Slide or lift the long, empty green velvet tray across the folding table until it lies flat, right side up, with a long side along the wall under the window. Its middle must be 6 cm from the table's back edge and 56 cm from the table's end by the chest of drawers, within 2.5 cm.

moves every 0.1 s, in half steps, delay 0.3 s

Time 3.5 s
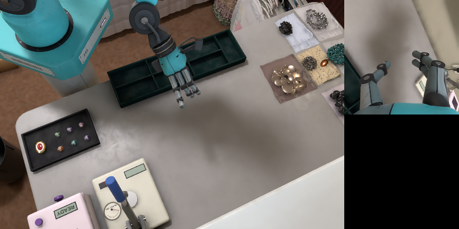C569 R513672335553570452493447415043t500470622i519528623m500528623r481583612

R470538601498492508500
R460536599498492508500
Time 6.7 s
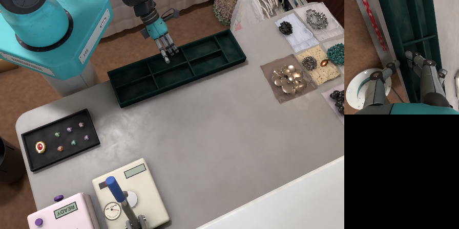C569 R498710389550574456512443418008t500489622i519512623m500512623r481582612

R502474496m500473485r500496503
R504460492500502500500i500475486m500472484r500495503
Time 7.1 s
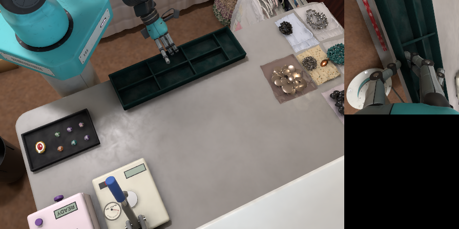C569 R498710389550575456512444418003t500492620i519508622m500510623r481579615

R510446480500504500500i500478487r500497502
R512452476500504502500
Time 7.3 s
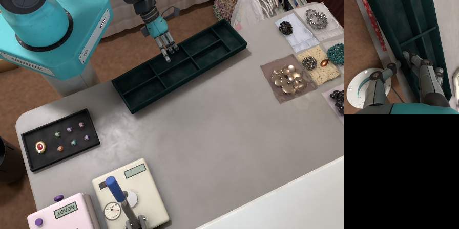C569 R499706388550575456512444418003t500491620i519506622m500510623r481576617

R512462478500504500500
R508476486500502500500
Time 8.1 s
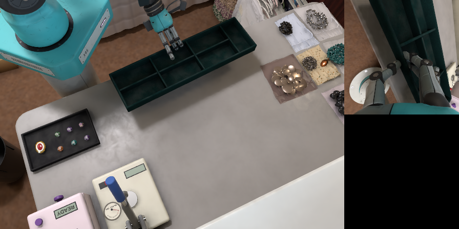C569 R502693382547577456509446416003t500491620i519507622m500509623r481572619

R535498447
R541500437500502500500
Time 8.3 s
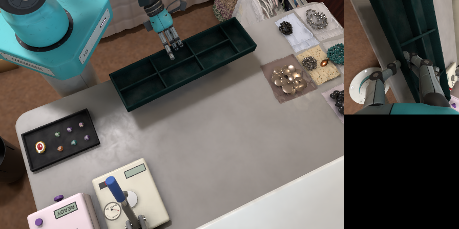C569 R502693382547576456509446416003t500491620i519507622m500509623r481572620

R549500429500502500500
R554498423500504500500
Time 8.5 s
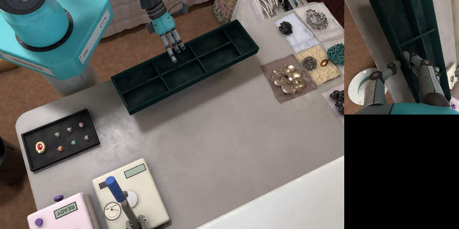C569 R504693378547576456509446416003t500491620i519507622m500509623r481572620

R558498417m500472482
R562498409502502500500
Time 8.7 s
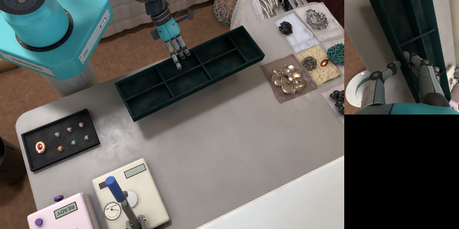C569 R509693372547576456508446416003t500491620i519507622m500509623r481572620

R564498405502502500500
R564498407500504500500
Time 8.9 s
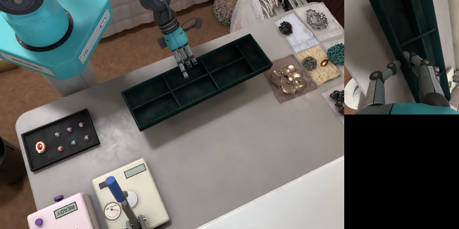C569 R514693364546577455507447416003t500491620i519507622m500509623r481572620

R564498407500504500500
R564498405
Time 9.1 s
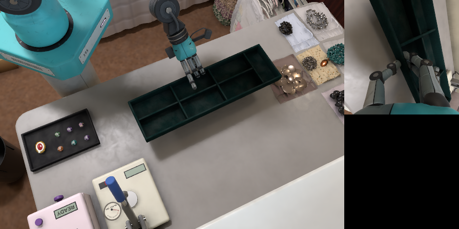C569 R521693354545577456507447415003t500491620i519507622m500509623r481572620

R564498405500502500500
R564498407500502500500
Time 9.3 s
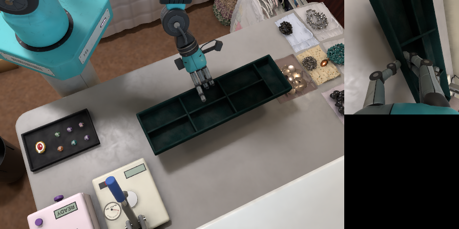C569 R528693344544578455506448415003t500491620i519507622m500509623r481572620

R564498407500502498500
R564498405
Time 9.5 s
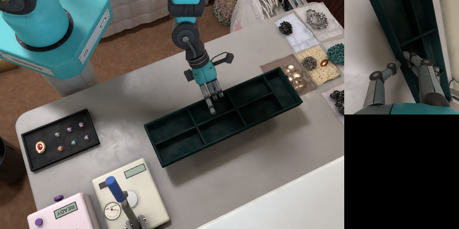C569 R535693334544578455505448415003t500491620i519507622m500509623r481572620

R564500407
R564500407
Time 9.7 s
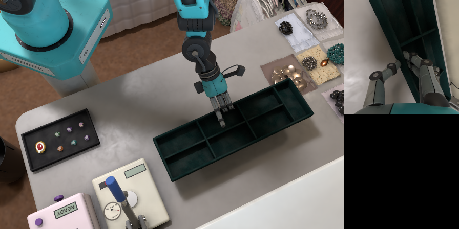C569 R542693325543579455505449414003t500491620i519507622m500509623r481572620

R560506411
R556510415
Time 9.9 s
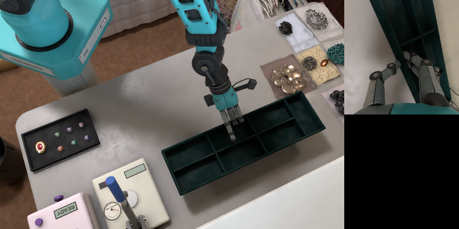C569 R548693315543579455504449414003t500491620i519507622m500509623r481572620

R550522427
R541532439
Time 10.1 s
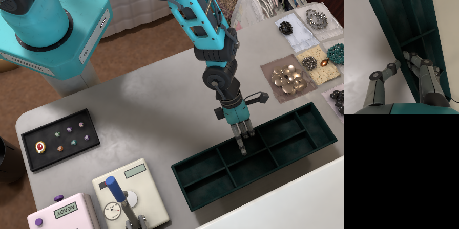C569 R555693305543579456504449414003t500491620i519507622m500509623r481572620

R531542455
R521544466
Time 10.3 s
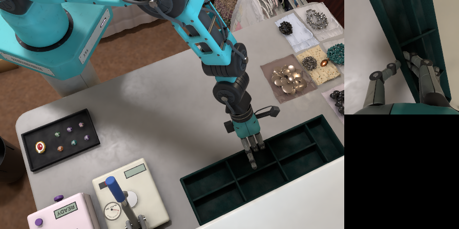C569 R561695296543579456504449414003t500491620i519507622m500509623r481572620

R512544480
R506538486
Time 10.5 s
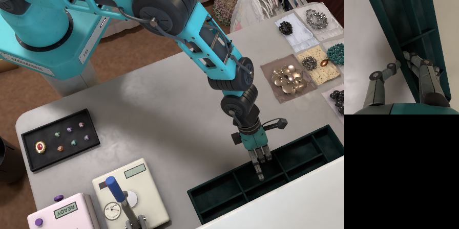C569 R566698289543579456504449414003t500491620i519507622m500509623r481572620

R504530492
R502522496t500527481i500479488m500471481
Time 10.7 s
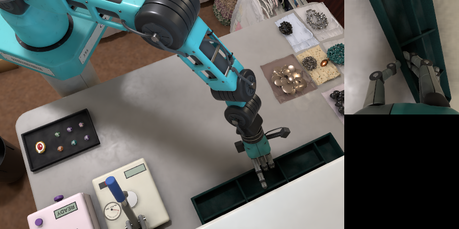C569 R568703285543579456504449414003t500491620i519507622m500509623r481572620

R502512500
hold
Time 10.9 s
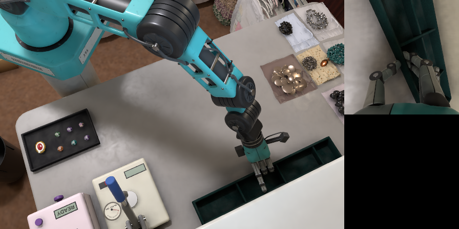C569 R569707284543579455504449414003t500491620i519507622m500509623r481572620

hold
R500508500502500502500t500521488i500484492m500477487
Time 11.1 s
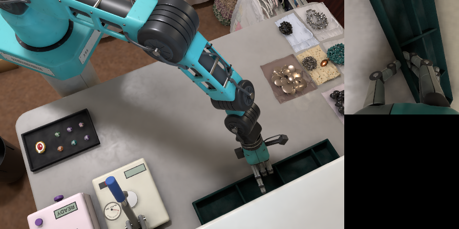C569 R570710283543578455504449414002t500492620i519506622m500509623r481572620

R500506500t500508497i500494498m500492497
Rt500499500i500500501m500500501
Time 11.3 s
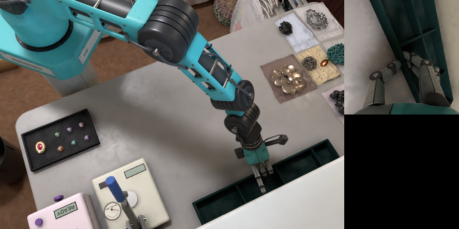C569 R570710283544578455504449414002t500492620i519507622m500509623r481572620

R500504502i500501500m500501500
hold
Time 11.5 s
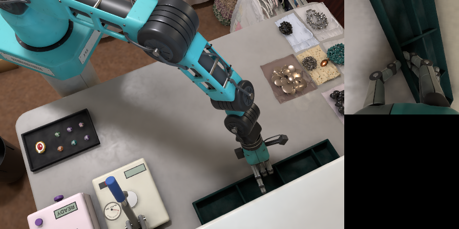C569 R570710283543579456504449414002t500492620i519507622m500509623r481572620

R498500502t500499500i500500499m500500499
R496488500t500496500i500502499m500502499
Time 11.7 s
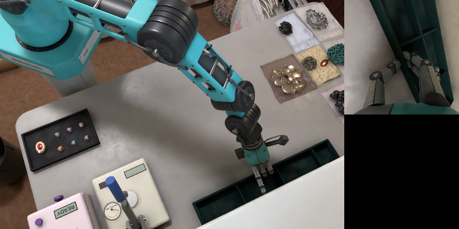C569 R570710283543579456504450414004t500491620i519508623m500510624r481572620

R496474498t500490501i500508499m500507499r500505497
R494454498t500485501i500514500m500511499r500508495
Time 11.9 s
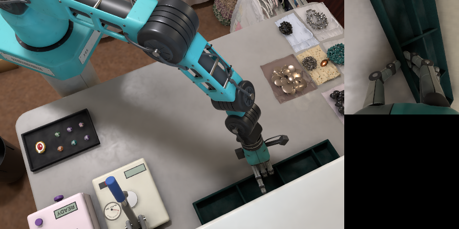C569 R570710283543579456504449414006t500491620i519509623m500512624r481572620

R488446504t500485501i500514501m500512500r500510493
R478436520t500486501i500513501m500511500
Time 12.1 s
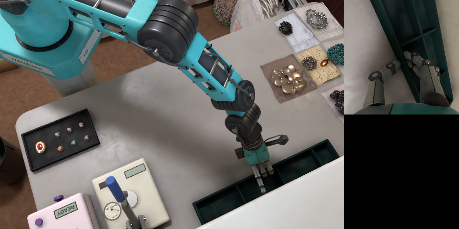C569 R569709283543579456504449414008t500489620i519510623m500512624r481572620

R469436539t500487500i500511500m500511500r500504497
R461442563t500487500i500511500m500511500r500503497
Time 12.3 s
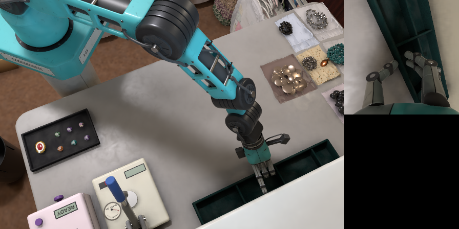C569 R569705283543579456504449414020t500483621i519516622m500517623r481576617

R454454575t500487500i500512500m500512500r500503497
R456462577t500487500i500512500m500512500r500503497
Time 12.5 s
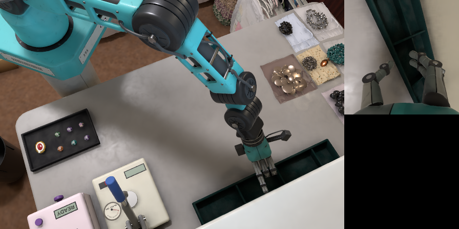C569 R567698284543579456504449414035t500475621i519524623m500524623r481581613

R461466567t500487500i500512500m500512500r500502498
R469472557t500492500
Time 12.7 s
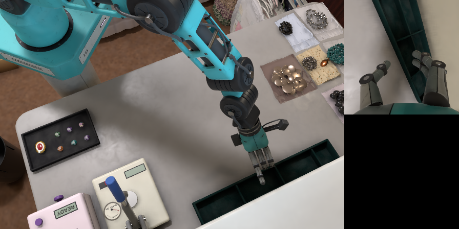C569 R563692290543579456504449414048t500468621i519530623m500531623r481582612

R475480543
R485490526r500504497
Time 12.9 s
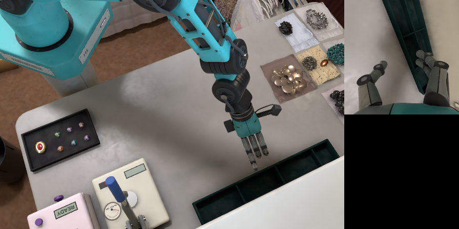C569 R558688299543579456504449414062t500461622i519537623m500538623r481581613

hold
hold
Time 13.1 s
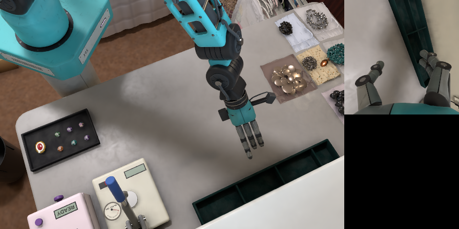C569 R554684305543579456504449414075t500454622i519544623m500544623r481580614

Rr500503497
Rr500503497
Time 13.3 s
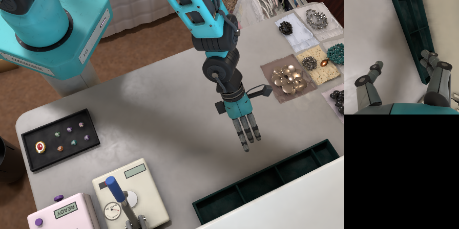C569 R552683308543579456504449414077t500453622i519545623m500545623r481580614

Rr500503497
hold
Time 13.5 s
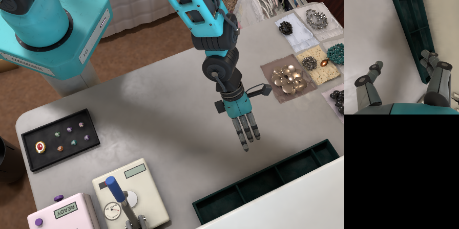C569 R552683308543579456504449414078t500453622i519545623m500546623r481583611

hold
hold
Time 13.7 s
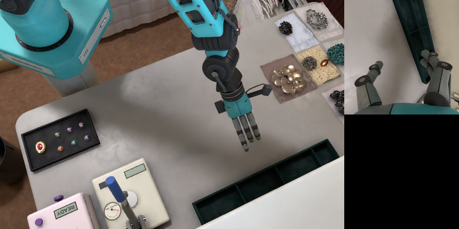C569 R552683308543579456504450414078t500453622i519545623m500546623r481583611

hold
hold
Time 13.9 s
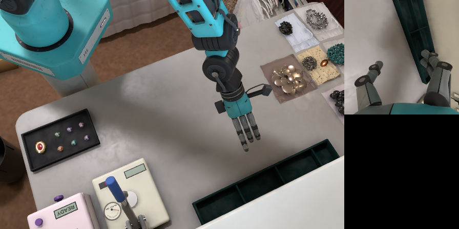C569 R552683308543579456504450414078t500453622i519545623m500546623r481583611

hold
hold
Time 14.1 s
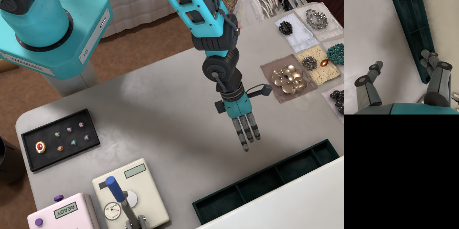C569 R552683308543579456504450414078t500453622i519545623m500546623r481583611

hold
hold
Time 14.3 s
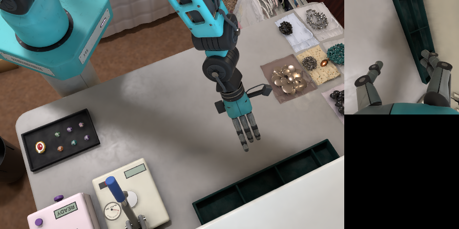C569 R552683308543579456504450414078t500453622i519545623m500546623r481583611

hold
hold
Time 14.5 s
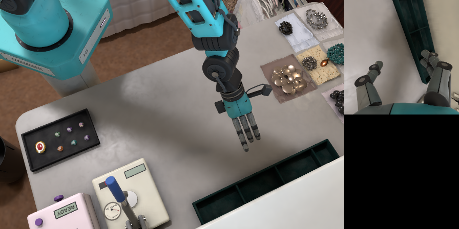C569 R552683308543579456504450414078t500453622i519545623m500546623r481583611

hold
hold
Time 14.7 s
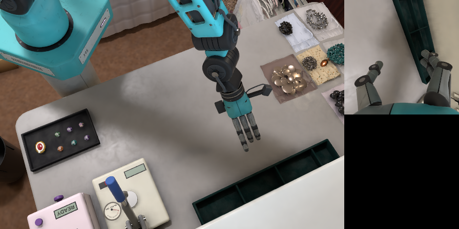C569 R552683308543579456504450414078t500453622i519545623m500546623r481583611

done
